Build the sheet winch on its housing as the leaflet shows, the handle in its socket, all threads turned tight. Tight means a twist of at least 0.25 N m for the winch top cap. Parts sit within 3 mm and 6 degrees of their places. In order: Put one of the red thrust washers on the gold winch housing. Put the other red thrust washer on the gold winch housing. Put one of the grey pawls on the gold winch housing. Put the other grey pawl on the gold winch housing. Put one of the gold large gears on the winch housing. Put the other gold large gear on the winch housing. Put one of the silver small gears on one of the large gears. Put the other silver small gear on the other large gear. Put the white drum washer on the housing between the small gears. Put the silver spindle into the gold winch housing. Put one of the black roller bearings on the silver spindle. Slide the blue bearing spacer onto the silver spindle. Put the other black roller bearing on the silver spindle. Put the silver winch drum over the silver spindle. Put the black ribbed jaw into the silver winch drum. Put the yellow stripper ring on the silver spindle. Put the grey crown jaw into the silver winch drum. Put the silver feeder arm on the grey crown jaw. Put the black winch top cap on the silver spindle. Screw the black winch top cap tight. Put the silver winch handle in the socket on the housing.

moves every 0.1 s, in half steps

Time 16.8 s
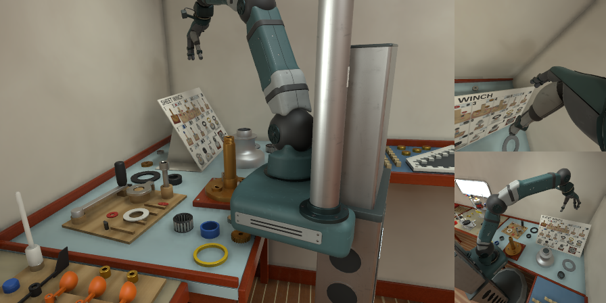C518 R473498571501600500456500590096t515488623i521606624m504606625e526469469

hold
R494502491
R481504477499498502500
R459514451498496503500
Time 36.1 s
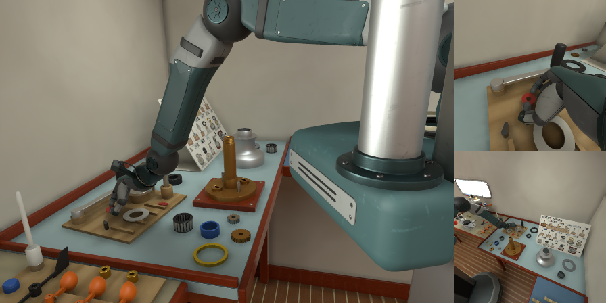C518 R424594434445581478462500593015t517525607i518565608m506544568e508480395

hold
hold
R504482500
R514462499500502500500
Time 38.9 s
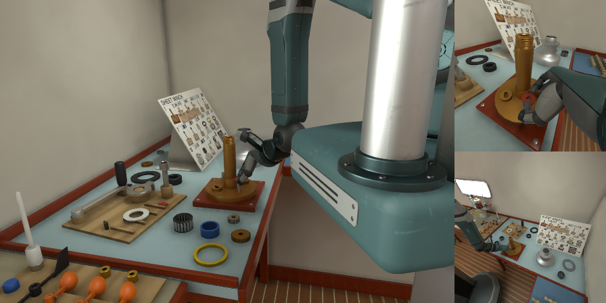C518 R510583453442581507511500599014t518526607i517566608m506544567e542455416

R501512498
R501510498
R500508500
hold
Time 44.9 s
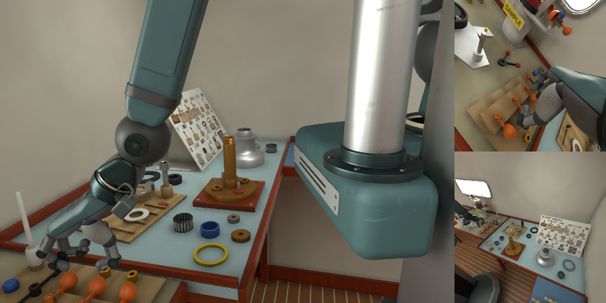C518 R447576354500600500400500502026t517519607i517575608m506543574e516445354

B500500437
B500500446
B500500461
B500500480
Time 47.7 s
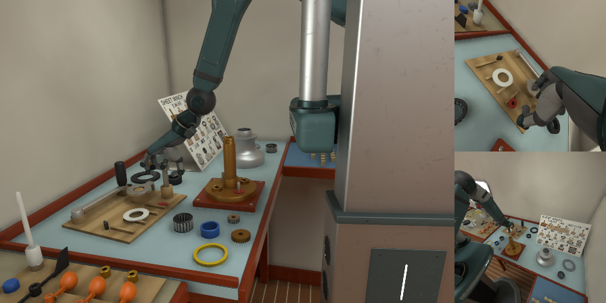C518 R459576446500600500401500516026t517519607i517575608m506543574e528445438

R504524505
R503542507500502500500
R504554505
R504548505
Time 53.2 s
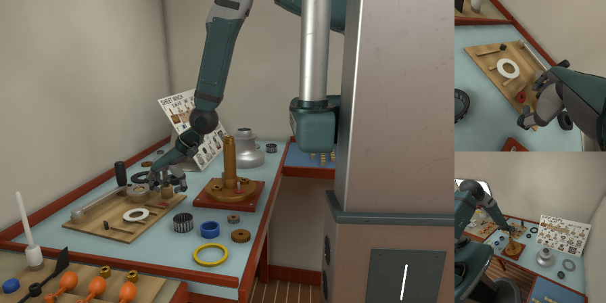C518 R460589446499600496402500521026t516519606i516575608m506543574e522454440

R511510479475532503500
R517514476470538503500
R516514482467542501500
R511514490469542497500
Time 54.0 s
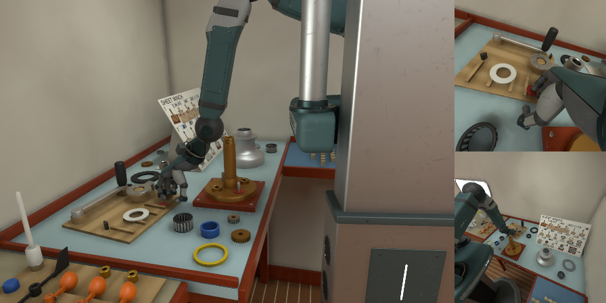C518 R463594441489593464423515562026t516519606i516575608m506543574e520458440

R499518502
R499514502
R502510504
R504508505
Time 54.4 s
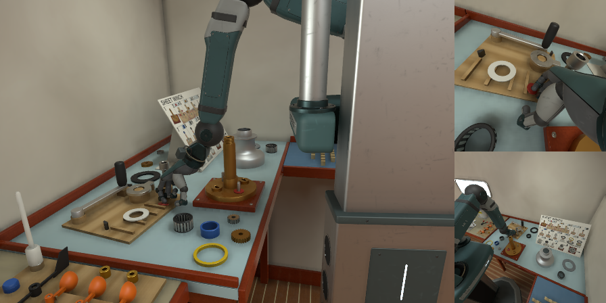C518 R462596441489593464424515563025t516519606i516574607m506543574e518460440

R504510505
R504510505
hold
Ri499502502
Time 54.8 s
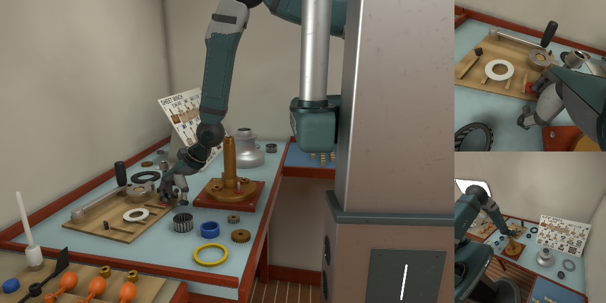C518 R463597442489593465424515563025t516519606i517573606m506543574e518461441

R501506498498500499500
Ri499503503
hold
R502506497499500497500i499504503
Ri499504503
hold
R501500494i499505503
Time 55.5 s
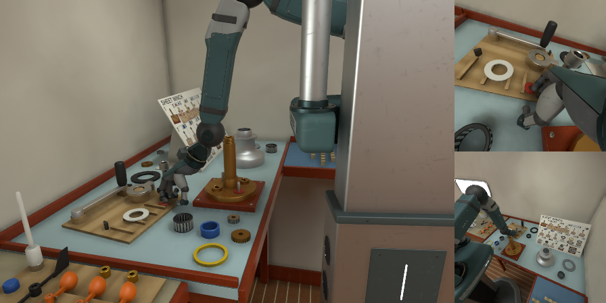C518 R463597443489593465424515563025t516519607i517574607m506543574e518461441

R501492494
R503484495500498500500
R506476494502496501500
R514470485509484505500i500498499
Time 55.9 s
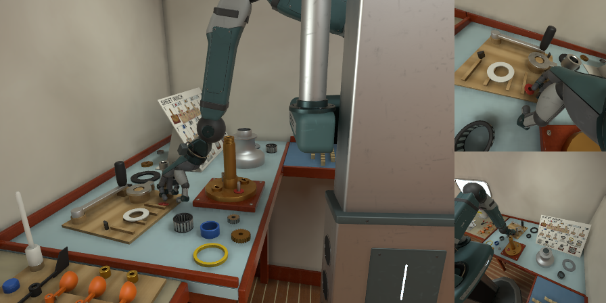C518 R464593442489593465422514562027t516519607i516578610m506543574e520458440

R520470479516472508500i500497498
R511470483526464507500
R496474495530458504500i500499499
R479480511533456499500
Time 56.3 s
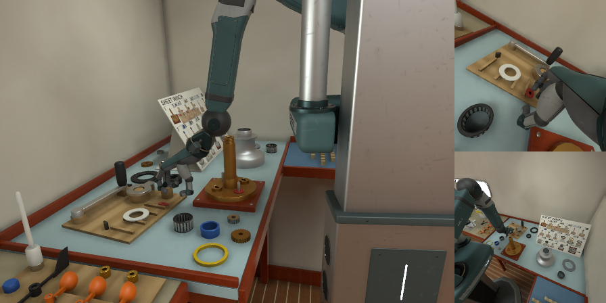C518 R465588440492598481408501540026t516519607i516575608m506543574e522453438

R471490524534458495500
R472502530529466492500
R482510529521476492500
R492510521512486496500
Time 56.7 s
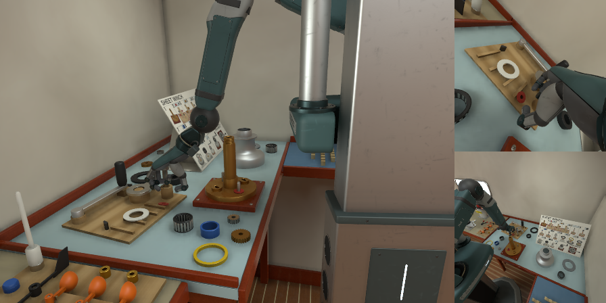C518 R461588447500600499402500518026t516519606i516575608m506543574e522454440

hold
hold
hold
R504502490492510502500
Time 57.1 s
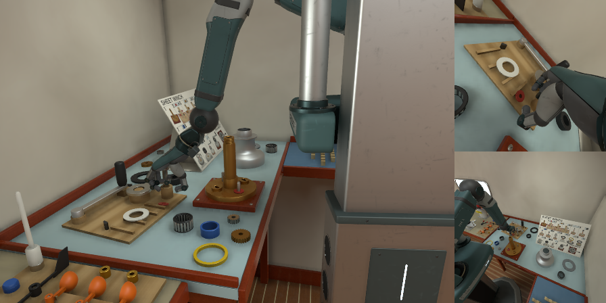C518 R460589447500600499402500518026t516519606i516575608m506543574e522454440

R508506479483520501500
R513508475474532500500
R514510481469540500500
R513512487468542502500
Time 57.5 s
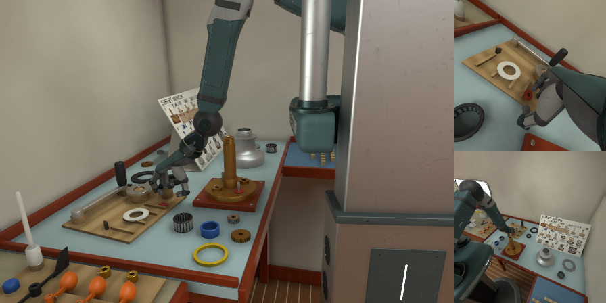C518 R463590442497598481409505541026t516519606i516575608m506543574e521455439

R508512491469542500500
R502510497472540499500
R496510500478534498500
R496514502487520499500
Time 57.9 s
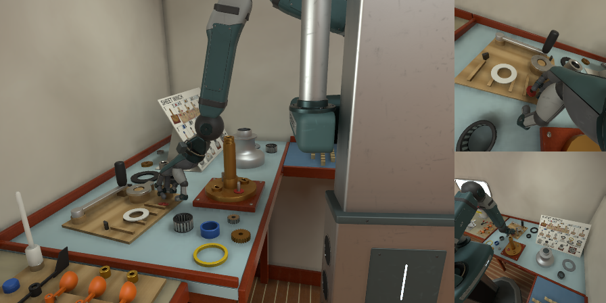C518 R463593441490593465422515561026t516519606i516575608m506543574e520457439

R497518501
R499518502
R502516501500500500500
R505510503
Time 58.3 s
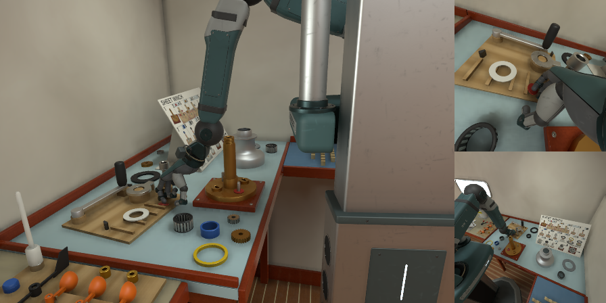C518 R462596441490593464423515562026t516519606i516575607m506543574e519460440

R509504505500502500500
R513504506
R513504506500502500500
R513506506
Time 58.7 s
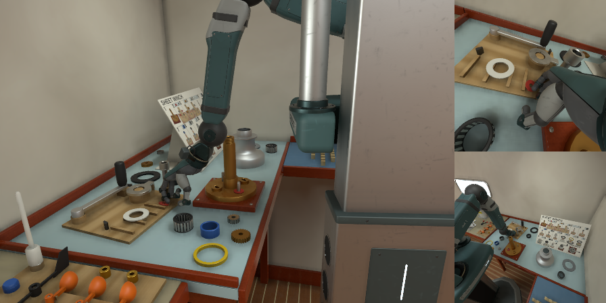C518 R465597442489593464424515563026t516519606i516575607m506543574e519460441

R511506505
R508506503
hold
R502504501498502499500
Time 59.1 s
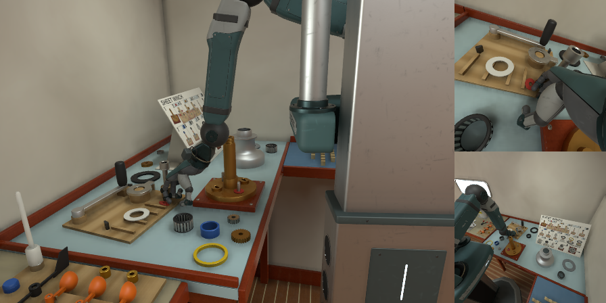C518 R466597442489593465424515563025t516519606i517574607m506543574e518460441

Ri499501501
hold
hold
Ri498502501
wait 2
R502498497i498503501
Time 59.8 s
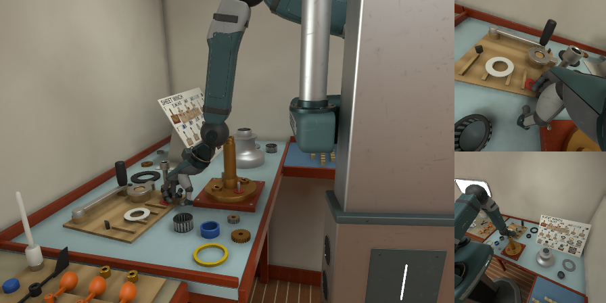C518 R466597443489593465424515563025t516519607i517574607m506543574e519460441

R502492497
R501484498
R500476500500500500500
R501462498502496501500
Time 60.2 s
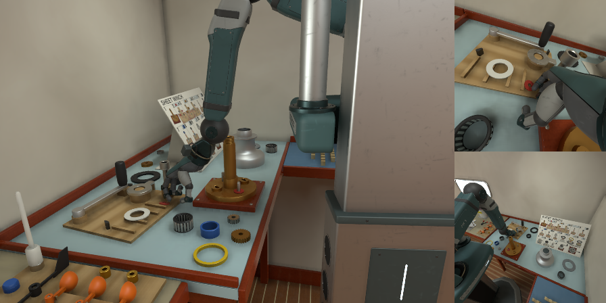C518 R466594443489593465424515563026t516519607i516576608m506543574e520457441

R500450496506490501500i500499499
R501446491515476502500
R501452487523464505500
R497464489529458506500i500499500
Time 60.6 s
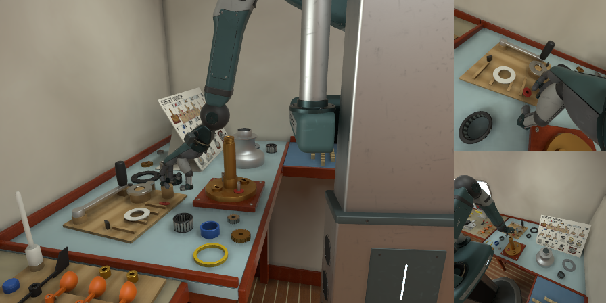C518 R466584441492596473415508552026t516519606i516576608m506543574e525449439

R489474495531458507500
R478498512529462502500
R469522530526468495500
R475536534521476492500
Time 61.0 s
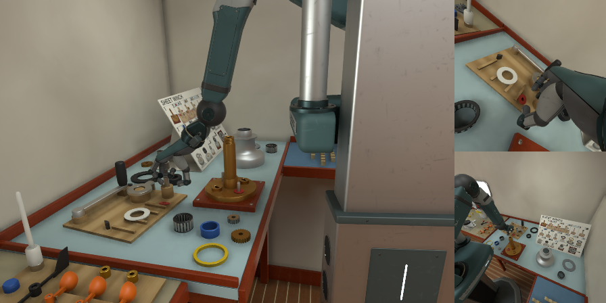C518 R462583445496600492404498527026t516519607i516575608m506543574e525450439

R484536526516482493500
R494524513509488496500
hold
hold
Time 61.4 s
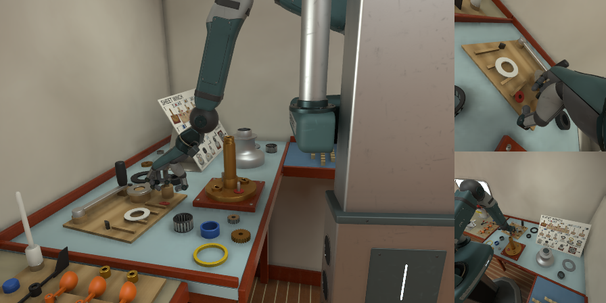C518 R460589448500600500402500518026t516519607i516575608m506543574e522454441

hold
R502504489499498494500
R504510479498496487500
R506516468497494482500
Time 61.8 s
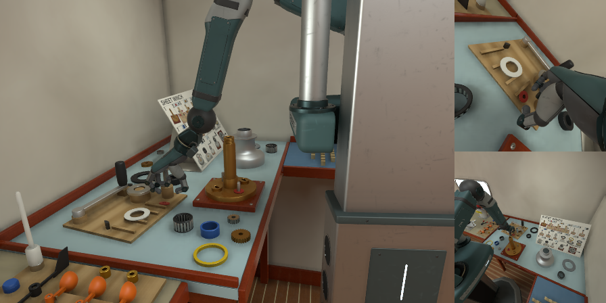C518 R461590445506600499401506516026t516519607i516575608m506543574e521455440

R505520465497494482500
R505522473498494485500
R503520483499496490500
R500516493
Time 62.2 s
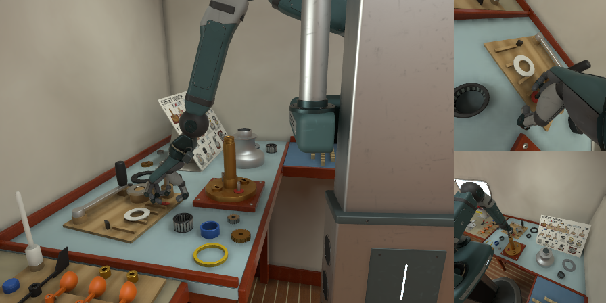C518 R462594441515599498402515512026t516519607i516575608m506543574e519457437

R499514497
R503510502500502500500
R505504508
R506500513500504500500
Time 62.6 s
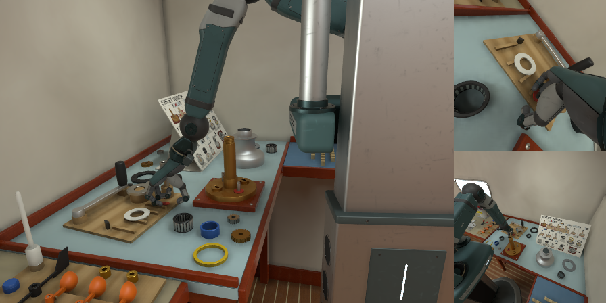C518 R463596441515599498402515513025t516519607i516575607m506543574e519459438

R509500515
R508500514500504500500
R506500513
hold
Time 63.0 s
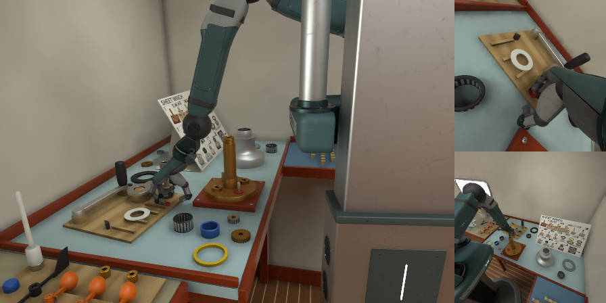C518 R464596444515599497402515515026t516519607i516575608m506543574e519458439

hold
hold
R501500506500502500500
R502502508
R504506509500502500500
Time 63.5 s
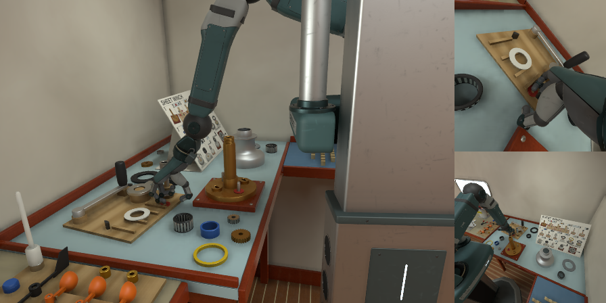C518 R464596445515599497403516516026t516519607i516575608m506543574e519459440

R502508508
R501508506
R502506501
R504504500
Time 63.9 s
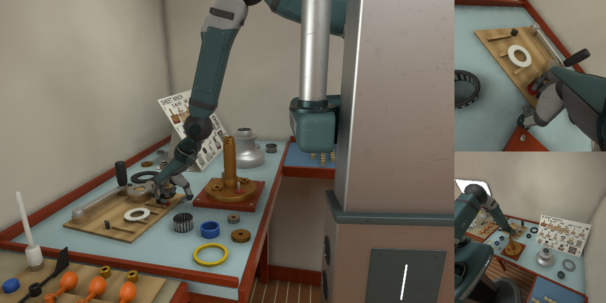C518 R464597446515599497403515517025t516519607i516574607m506543574e519460441

R509504501
R515504502500502500500
R517504503
R517504503i499502501
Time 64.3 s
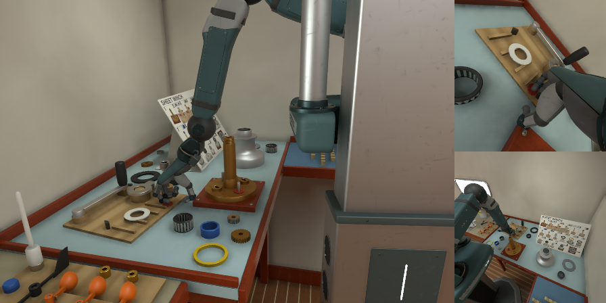C518 R467597446514599497403515518025t516519607i517574607m506543574e519459441

R513502501
R509502501i499502502
hold
hold
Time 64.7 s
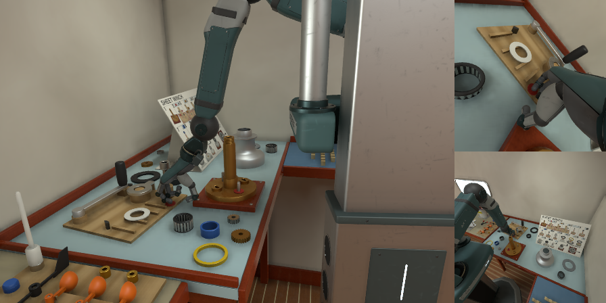C518 R468597447514599497403515518025t516519607i516574607m506543574e519458441

R503504499
Ri499502502
R503498499
R503490499
R503482499i500502501
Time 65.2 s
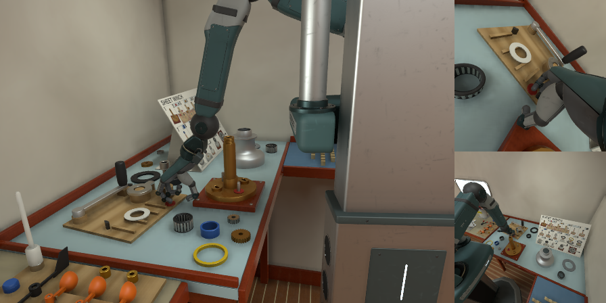C518 R468596447515599497403515518026t516519607i516576609m506543574e520458441

R498472499500500500500i500500499
R483466497501500510500i500499499
R471466498503498518500i500498499
R466476505504500521500i500499499
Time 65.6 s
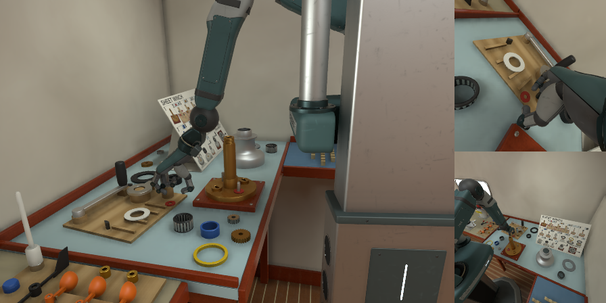C518 R464589446507600499402507517026t516519607i516575608m506543574e522454440

R471486513503502518500
R484496511503502511500
R494498506
hold
hold
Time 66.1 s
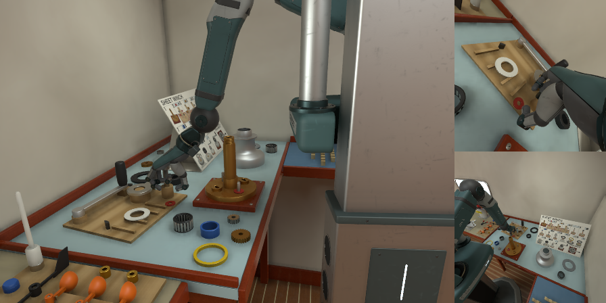C518 R461588448500600500402500518026t516519607i516575607m506543574e522454441

R500516500
R500532500
R500540500
R502538501
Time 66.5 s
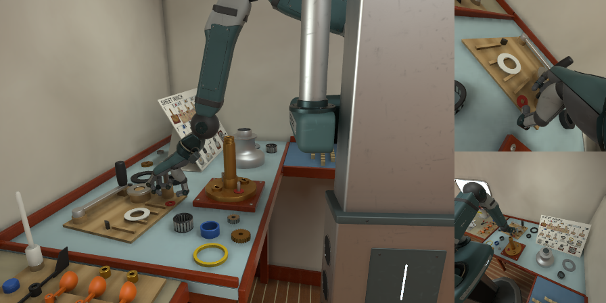C518 R461594448500600500402500518026t516519607i516575607m506543574e520458441

R502532501
R502526501
R500516500
hold
